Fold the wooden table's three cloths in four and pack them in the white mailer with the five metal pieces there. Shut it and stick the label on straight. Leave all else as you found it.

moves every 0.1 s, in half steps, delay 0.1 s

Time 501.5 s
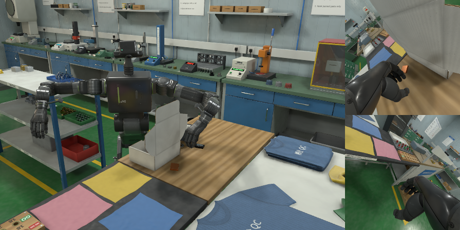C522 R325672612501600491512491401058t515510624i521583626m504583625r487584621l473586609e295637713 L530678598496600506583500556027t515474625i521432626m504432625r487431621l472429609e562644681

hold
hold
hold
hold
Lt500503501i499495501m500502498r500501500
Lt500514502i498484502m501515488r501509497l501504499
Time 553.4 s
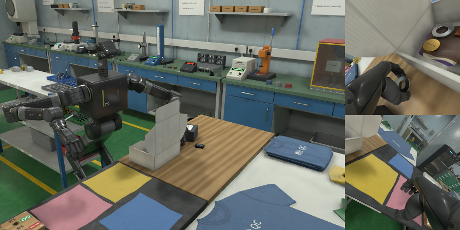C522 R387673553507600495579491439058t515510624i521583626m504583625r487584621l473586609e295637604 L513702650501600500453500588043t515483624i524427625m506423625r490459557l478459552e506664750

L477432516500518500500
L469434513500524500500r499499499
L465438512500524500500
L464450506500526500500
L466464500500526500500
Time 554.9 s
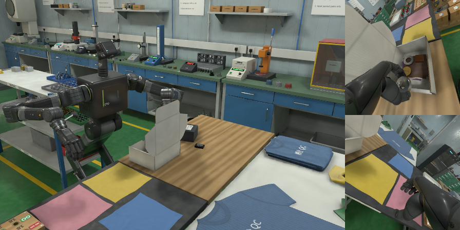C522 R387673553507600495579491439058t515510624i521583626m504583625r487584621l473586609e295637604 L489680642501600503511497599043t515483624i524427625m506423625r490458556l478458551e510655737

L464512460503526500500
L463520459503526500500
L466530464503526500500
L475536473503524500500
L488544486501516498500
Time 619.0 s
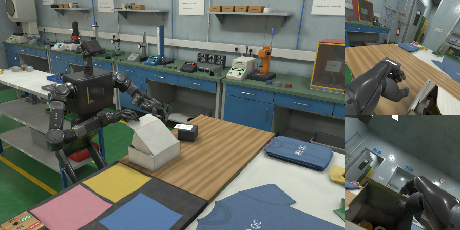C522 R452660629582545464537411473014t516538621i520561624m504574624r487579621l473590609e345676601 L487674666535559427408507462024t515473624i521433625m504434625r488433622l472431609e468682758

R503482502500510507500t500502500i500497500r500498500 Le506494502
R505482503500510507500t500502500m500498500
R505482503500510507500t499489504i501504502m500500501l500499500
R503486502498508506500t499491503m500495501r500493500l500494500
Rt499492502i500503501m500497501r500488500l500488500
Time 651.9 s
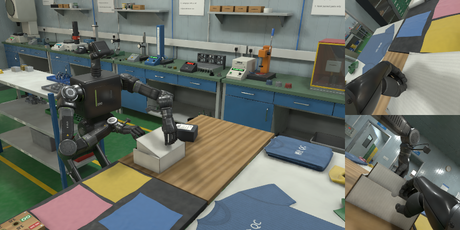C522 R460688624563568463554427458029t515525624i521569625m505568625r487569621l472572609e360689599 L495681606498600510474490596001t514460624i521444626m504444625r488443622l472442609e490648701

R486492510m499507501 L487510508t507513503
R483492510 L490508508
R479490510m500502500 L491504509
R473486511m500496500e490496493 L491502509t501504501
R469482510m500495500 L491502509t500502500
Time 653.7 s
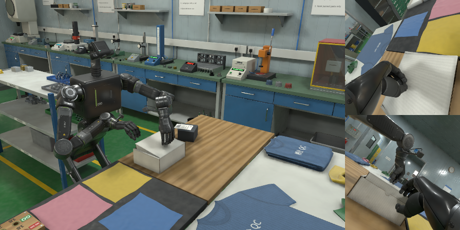C522 R450680625561572468561431462029t515525624i521569625m504569626r487570621l472572609e353684592 L490682610498600508474491596002t514461624i521444626m504444625r488443622l472442609e492651706

R484466464502482518500 L476502520t501501500i500501499
R481470460503486517500e462430449 L477502518498500499500
R482472456504488515500 L479504517498500499500
R482474446505492513500 L481504516
R484476440505494513500 L482502515497500500500t501502501
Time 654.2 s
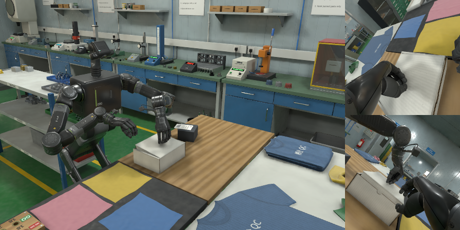C522 R447674617555580476573440468029t515525624i521569625m504569626r487570621l472572609e346671583 L485683614499600506474494596001t514461624i521445625m504444625r488443622l472442609e493653709

R484480433504494515500 L482502515497500500500
R486482432504494515500 L482504515496500499500t502503501
R489486432505494513500 L484504513t502504501
R493490434505496513500 L484504513
R495494433505498513500 L484502513498500499500
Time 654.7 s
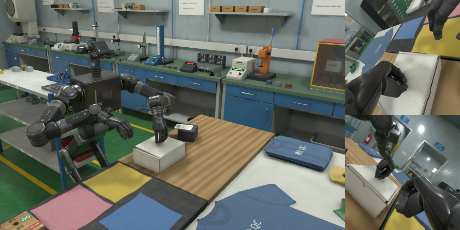C522 R443670601546587482582450470029t515525624i521569625m504569626r487570621l472572609e333656578 L482683616499600503474497597001t515461624i521444625m504444625r488443622l472442609e493655712

R499496436505500513500 L485504514t501503501
R503496436505500513500 L485504514497500500500
R507496437505500513500 L485506514
R508496447504500512500 L488504511e503500509
R507498461501500508500 L490502508498500499500i500500501
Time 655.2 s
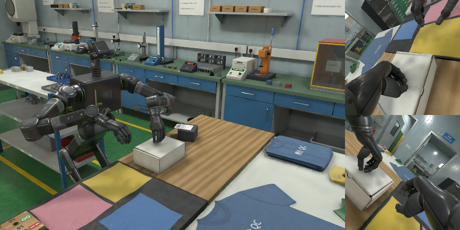C522 R442670585536592487587462469029t515525624i521569625m504569626r487570621l472572609e329649576 L478684619499600502474498597003t515463624i521444625m504444625r488443622l472442609e493657714

R504498481
L497498505
hold
hold
Li500500499
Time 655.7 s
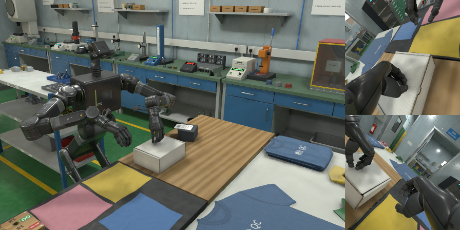C522 R443670579533594488588465468029t515525624i521569625m504569626r487570621l472572609e330647576 L477684619500600501474499597004t516463625i521444626m504444625r488443622l472442609e494656715

Lt499501500
R500498503
Lt499500500
R502498504
hold
Lt499499500
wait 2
L500502503t499499500
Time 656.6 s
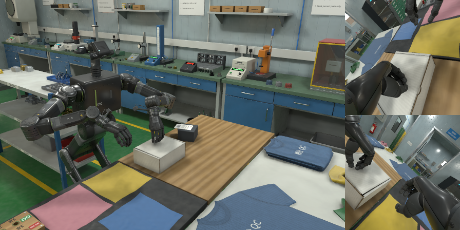C522 R443670580533594488588465468029t515525624i521569625m504569626r487570621l472572609e330648576 L477684619500600501474499597003t515463625i521444625m504444625r488443622l472442609e494656715

L500506503
L500510503
L500510503
L500506503
L500504503
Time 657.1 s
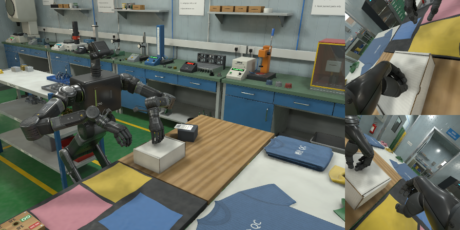C522 R443670579533594488588465468029t515525624i521569625m504569626r487570621l472572609e330648576 L477686619500600501474499597003t515463625i521444625m504444625r488443622l472442609e494657715

L500504503
L500506503t500499499
L500506503
L500508503
Li500500501
L499510504
Lt501495499i499500500
L499512504t500500501i500498500
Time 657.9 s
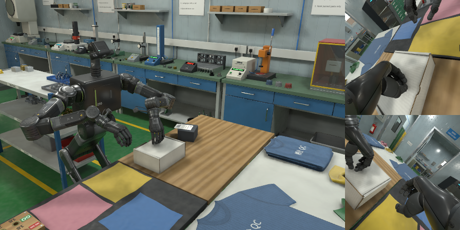C522 R443670580533594488588465468029t515525624i521569625m504569626r487570621l472572609e330648576 L477687619500600501474499597002t515462624i521446625m504445625r488443622l472442609e494658716

Lt500501501
Li500498501
Li500498501m499499501
Lt500504500
hold
L500498503500500500500t500507501i501494502m500496502r500498500l500497500
L501490506496496499500t500513501i501487502m500489502r500492500l500492500
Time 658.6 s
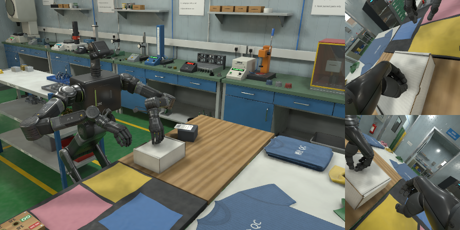C522 R443670580533594488588465468029t515525624i521569625m504569626r487570621l472572609e330648576 L477687619500600500474500597001t515462624i521446625m504445625r488443622l472442609e493658716

L503480509488492496500t500516500i501480501m500483501r500491500l500489500
L504464512479488492500t500509500i500487500m500487500r500490500l500491500
L505454513474486489500i499496499m500495499l501494500
L505460513472484488500t500499500i499503499m500501499
L504474515472484488500
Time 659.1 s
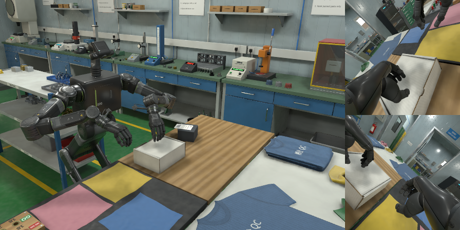C522 R443670580533594488588465468029t515525624i521569625m504569626r487570621l472572609e330648576 L478680620505599487467514593031t515476625i521429626m504430626r488432622l472430609e494659720

L506486516471484485500i500502500
L506492519473484483500
L508496520473484483500
L507496522473486483500
L508498523474486482500
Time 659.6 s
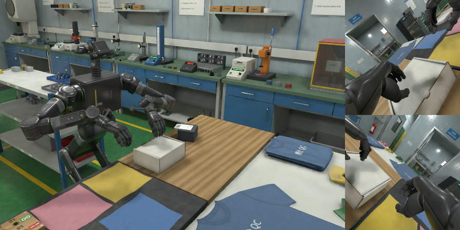C522 R443670580533594488588465468029t515525624i521569625m504569626r487570621l472572609e330648576 L480677623520592466458539582028t515475624i521432626m504431625r488431622l473429609e494665728

L509498526474484482500
L511500527473484483500e485532536
L511500530473484483500
L511500530474486482500
L513500531474484482500
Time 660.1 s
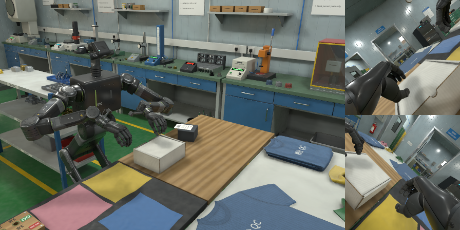C522 R443670580533594488588465468029t515525624i521569625m504569626r487570621l472572609e330648576 L483677629538578451456562565028t515475624i521432626m504431625r488431622l473429609e490673736

L514500532471484482500
L516502536473484483500
L519504543477482481500
L519506553480480479500e479520541
L519510564483478479500e478516548
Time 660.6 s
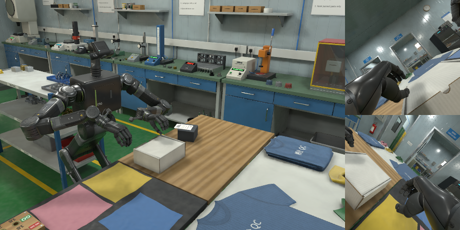C522 R443670580533594488588465468029t515525624i521569625m504569626r487570621l472572609e330648576 L488677637555560442459580544028t515475624i521432626m504431625r488431622l473429609e484681746

L520512580483476479500e478510560
L520514590483476479500e475506568
L520516597483476479500e475500570
L519520599483476479500e476498566
L516522596483476479500e478496560
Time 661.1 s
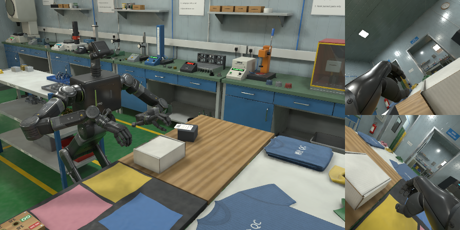C522 R443670580533594488588465468029t515525624i521569625m504569626r487570621l472572609e330648576 L494679656575541447467591525028t515475624i521432626m504431625r488431622l473429609e479683761

L511522593488478482500
L506522592494480488500
L502524592497482493500
L500526590497484493500
L508532583497484493500
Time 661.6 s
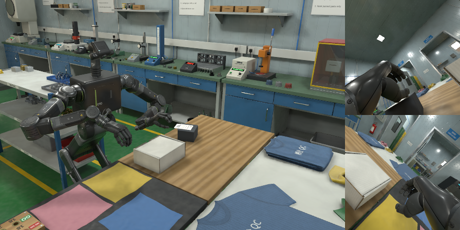C522 R443670580533594488588465468029t515525624i521569625m504569626r487570621l472572609e330648576 L496684679586528457475596513028t515475624i521432626m504431625r488431622l473429609e474680775

L515538574497484493500
L520538555498484496500
L520534538500488500500
L513520519500492500500
hold
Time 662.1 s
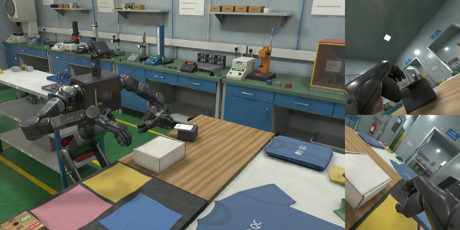C522 R443670580533594488588465468029t515525624i521569625m504569626r487570621l472572609e330648576 L500692694591525467477597509028t515475624i521432626m504431625r488431622l473429609e471677783

hold
hold
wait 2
L501500498e506498495
L500502497
hold
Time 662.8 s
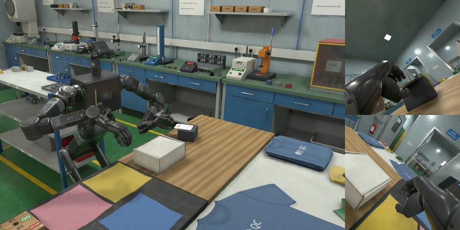C522 R443670580533594488588465468029t515525624i521569625m504569626r487570621l472572609e330648576 L500693694591524468477597509028t515475624i521432626m504431625r488431622l473429609e471678782

hold
L500498500
hold
L503498500t500497500i500503500m500502500r500503500l500502500
L507498497t500495500i500506500m500504500r500505500l500505500
L512498496m500504500r500505500
L517498493t500495500i500505500m500504500r500505500l500505500
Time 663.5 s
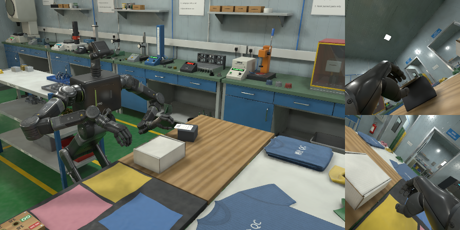C522 R443670580533594488588465468029t515525624i521569625m504569626r487570621l472572609e330648576 L501693693591524468477597509022t515472624i521436626m504434625r488435622l473432609e472678782

L523496492498498499500t500496500i500503500m500504500r500504500l500504500
L526496491498498496500t500500499m500500501
L525498493t500495499i500504499m500501500
L523498492500498497500t500499500i500501500m500502500
L523496492t500498500i500502500m500501500
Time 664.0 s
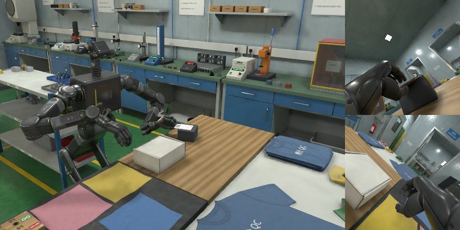C522 R443670580533594488588465468029t515525624i521569625m504569626r487570621l472572609e330648576 L506693691592522468479597508013t515467624i521441625m504437625r488439622l473437609e473678780

L520496492498498499500t500495499i500502499m500502499
L516498494498500499500t500501500i500499500m500501500
hold
hold
Lt500501501
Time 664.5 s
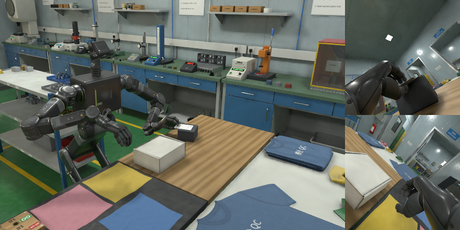C522 R443670580533594488588465468029t515525624i521569625m504569626r487570621l472572609e330648576 L510693690593521469480598507011t515466624i521440625m504439625r488439622l473437609e474678779

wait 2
Lt500495500i500505500m500505500r500505500l500505500
Lt500494500
Li500506500m500505500r500505500l500505500
Lt500495500i500506500m500505500r500506500l500505500
Lt500495500i500505500m500505500r500505500l500505500
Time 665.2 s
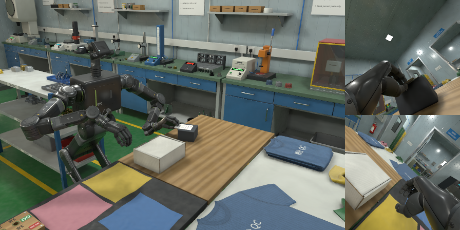C522 R443670580533594488588465468029t515525624i521569625m504569626r487570621l472572609e330648576 L510693690593521469480598507000t515461625i521446626m504445625r487445622l472443609e474678779

Lt500497499i500503499m500501500r500506500l500506500
Lt501491496i500505497m500501498
Lt501486494i499507497m501502498r500503499l500503500
Lt501485494i499507497m501503498r501504498
hold
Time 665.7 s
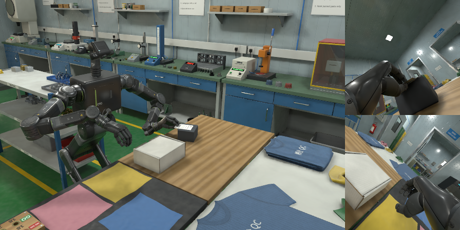C522 R443670580533594488588465468029t515525624i521569625m504569626r487570621l472572609e330648576 L510692690593521469480598507000t515460624i521447625m504446625r487448623l472449609e474678779

Lm500503499
hold
hold
L500496500
L497492500
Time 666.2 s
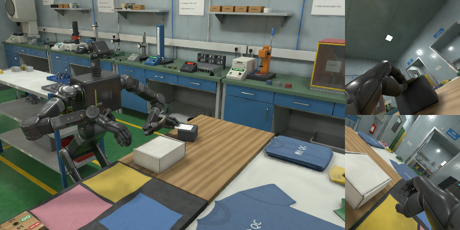C522 R443670580533594488588465468029t515525624i521569625m504569626r487570621l472572609e330648576 L510692690593521469480598507000t515459624i521448625m504447625r487448622l472450609e474678779

L497488500
L496486502
L494484501
L493484503
L496486502
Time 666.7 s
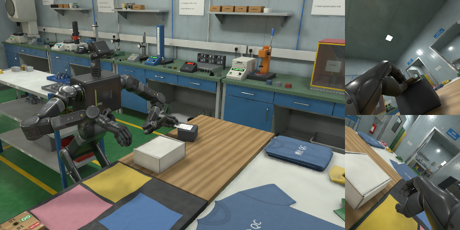C522 R443670580533594488588465468029t515525624i521569625m504569626r487570621l472572609e330648576 L509690690593521469480598507000t515458624i521447625m504447625r488451621l472450609e474677780

L497486500
L497486500
L497486500
L498486503t502489496
L496486502
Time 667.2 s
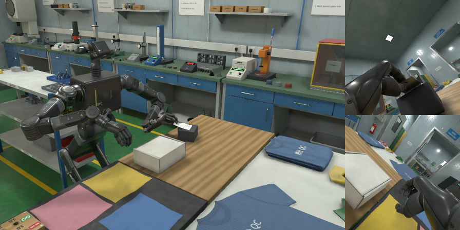C522 R443670580533594488588465468029t515525624i521569625m504569626r487570621l472572609e330648576 L508687690593521469480598507000t515458623i521447625m504447625r488452621l472450609e474676780

L496486502
L497486500
L497486500
L497486500
L497486500
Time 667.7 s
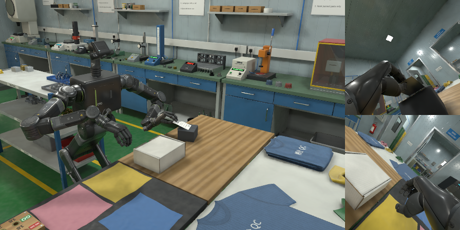C522 R443670580533594488588465468029t515525624i521569625m504569626r487570621l472572609e330648576 L508684691593521469480598507000t515458624i521447625m504447625r488452621l472450609e474675781

L496486502
L496486502
hold
hold
L500498500
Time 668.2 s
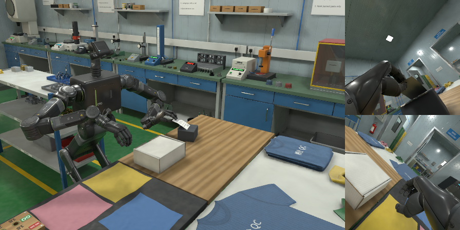C522 R443670580533594488588465468029t515525624i521569625m504569626r487570621l472572609e330648576 L507681691593521469480598507000t515458624i521447625m504447625r488452621l472450609e475674782

hold
hold
R504498501502498501500t500504500i500495500m500495500r500496500l500495500 L498482499
R512498501500496503500t500505500m500494500 L500462497e512484501
R519498504500492503500t500505500i500495500m500494500r500495500l500495500 L498446496e514480500
R525500503499490504500t500505500i500495500m500494500r500495500l500494500 L497442493e516482499
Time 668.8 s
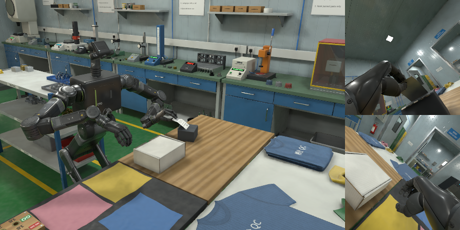C522 R444670580532594489589466469023t515527624i521566626m504566626r487567621l472568609e331648576 L507678691593521469480598507000t515458624i521447625m504447625r488452621l472450609e475673782

R527498504499490504500t500504500i500495500m500494500r500495500l500494500 L496454488500502500500
R528498502499490504500t500504500i500494500m500494500r500495500l500494500 L495468482500504500500
R527498504500490503500t500504500i500494500r500495500l500495500 L493482471500506500500
R527498504502490504500t500505500i500496500m500497499r500495500 L490488462501508498500
R527498504501490506500t500502499 L485490448500510497500
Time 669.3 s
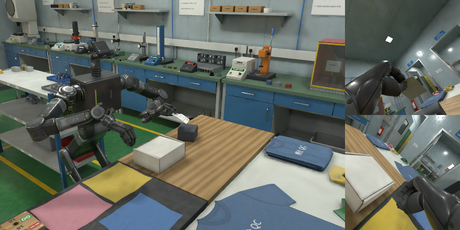C522 R450670581530595491592469477009t515534624i521558626m504557626r487559621l472560609e338648575 L506669687592522467480598507000t515458624i521447625m504447625r488452621l472450609e478671780

R527498504499490504500t501509497i499495498m500497498 L484490440498508499500
R527498504499490504500t500502500i500499500m500499500 L481492433500508500500
R525500503500490503500t500507498i500496498m500498499 L480492430500508500500
R525498503500490503500t501512496i500494498m500497499 L477494428500510500500e505530437
R525498503500490503500t499498501i500502501m500501501 L477494428500510500500
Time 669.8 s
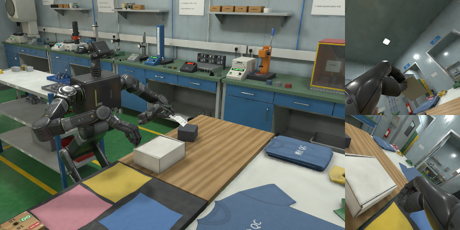C522 R457670582527596494595473484000t516540623i521554625m504555625r487556621l472558609e346648574 L502667672590521461481598509000t515458624i521447625m504447625r488452621l472450609e478680769

R527496504499490504500i500503501 L478494431500510500500
R527500504501490506500 L477498435500508500500
R528498505499490504500t500497501 L476498440500508500500
R527498504500490503500 L477498442500508500500
R525496506500490503500 L478498444500508500500e499512448
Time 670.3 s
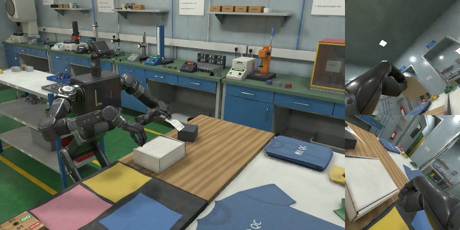C522 R463670582523597497597476492002t515538624i521555625m504555626r487556621l472558609e353648574 L496667656587521455482598510000t515458624i521447625m504447625r488452621l472450609e478687754

R525496506500490503500 L478498444498508499500e499510448
R525496506499490504500 L476496444498508499500e498510447
R525498506499490504500 L476498444500508500500e494510449
R525498506499490504500 L474498443500508500500
R525498506499490504500 L473498444500510500500t502490497i500508497m500504498
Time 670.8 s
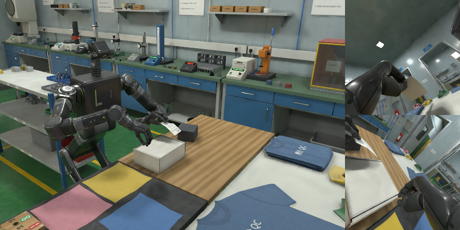C522 R469670583520598499598480501002t515538624i521556625m504555626r487556621l472558609e361647575 L491666642584520450483598510000t515458624i521447625m504447625r488452621l472450609e476690742

R525498506501490506500 L472498446500510500500
R527498504502490504500 L475498448500508500500
R525498506500490503500 L472498449500508500500
R525498506500490503500 L471498451500508500500e492502453
R525496506499490504500 L470504452500508500500e491500457
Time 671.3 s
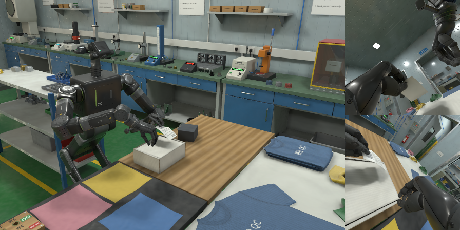C522 R476670584517599502598483509002t515538624i521556625m504555626r487556621l472558609e369646577 L485667628580520444483598512000t515458624i521447625m504447625r488452621l472450609e473692730

R527496507499490504500 L470512455500508500500e487502459
R521496505499492504500 L476518464e485504470
R514498505500494503500 L481516475500504500500
R508496503500496500500 L489508488
hold
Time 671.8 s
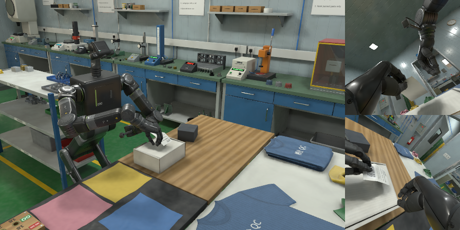C522 R481670584513599503598487516002t515538624i521556625m504555626r487556621l472558609e377645579 L478670618578520440484598513000t515458624i521447625m504447625r488452621l472450609e470693722

R500498503
hold
hold
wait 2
L499498504
L498498506
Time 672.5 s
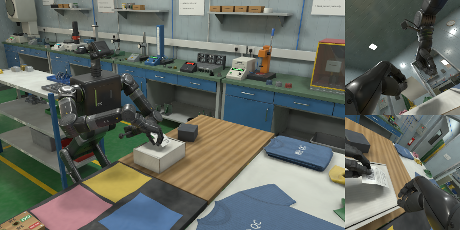C522 R482670584514599503598486517002t515538624i521556625m504555626r487556621l472558609e377645579 L478670617577521440484598513000t515458624i521447625m504447625r488452621l472450609e470693721

hold
hold
hold
R503498507499496502500t500498500i500502500m500503500r500503500l500502500 L500502500
R508498510499490502500t500492500i500508500m500508500r500508500l500507500 L500506500
R511500515499484502500t500487500i500513500m500514500r501510500l500513500 L500512500
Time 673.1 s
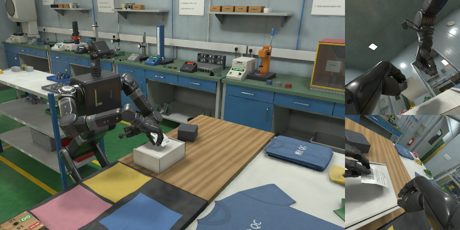C522 R482670584513599503598486517003t515537625i521556625m504556626r487556621l472559609e377645579 L478670617577521440484598513000t515458624i521447625m504447625r488452621l472450609e470693722

R512502518499482502500t500487500i500514500m500513500r501510500 L502514501502500501500
R513502519498480503500i500509500r500509500l500509500 L502516501
R515502520498480503500 L502514501500500503500
R516502519498480503500 L500514500
R515504520499480504500 L499512502
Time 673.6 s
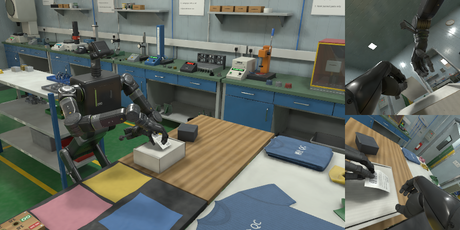C522 R485671588511599503594489532032t514523624i521571625m504571626r488571621l472573610e383644582 L478674617577522440483598514000t515458624i521447625m504447625r488452621l472450609e469694722

R513504519499480504500 L499510502502500501500
R512504521498480503500 L499508502502500504500
R512504521498480503500 L499506502505500506500
R511502522498480503500 L498504503504500508500
R510504521498480503500 L498504503506500509500
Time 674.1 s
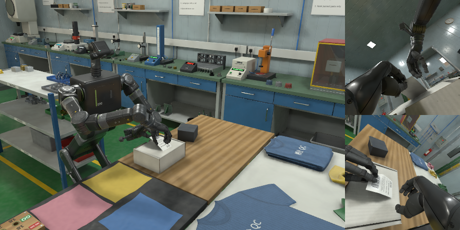C522 R488673592507600504588492547033t515523624i521571625m504571626r487572621l472574610e391644586 L478677617576525440481597515000t515458624i521447625m504447625r488452621l472450609e468694722

R508504523496480502500 L497504505506500509500
R508506523498480503500 L495504504507500507500
R507506522498480503500 L495504504507500507500
R508506523498480503500 L498502503506500509500
R510506521498480503500 L498502503506500509500
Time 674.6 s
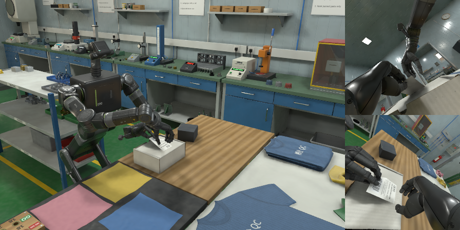C522 R491675598503600503578496563033t515523624i521571625m504571626r487572621l472574610e399642591 L477679617574534442473594521000t515458624i521447625m504447625r488452621l472450609e467695723

R510508524498480503500 L498504503508500510500e502498497
R508510523496480502500 L496506502509500511500
R508512523496480502500 L499504502510500514500
R508510523497480500500 L497504500511500512500
R508510520499484502500 L499502502509500511500
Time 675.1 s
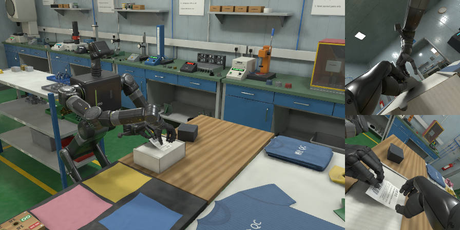C522 R493677602501600501567499574033t515523624i521571625m504571626r487572621l472574610e405641596 L477681618571543445466590526000t515458624i521447625m504447625r488452621l472450609e467695723

R504506515499488502500 L496502502507500507500
R500504507
hold
R497498500
hold
